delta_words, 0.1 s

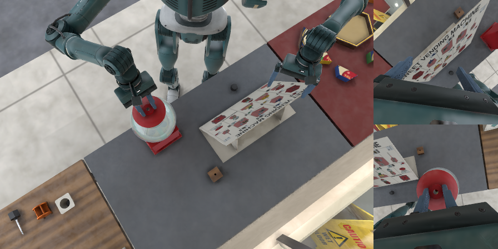R -128 785 247, 24 91 -33, -81 0 -58, 32. L 346 823 333, -11 94 -31, -93 1 36, 110. Base. Camera 1145, 0 97 24, 100 0 0

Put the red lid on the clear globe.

R down 20 away 1 close 31 L right 0 B500500500
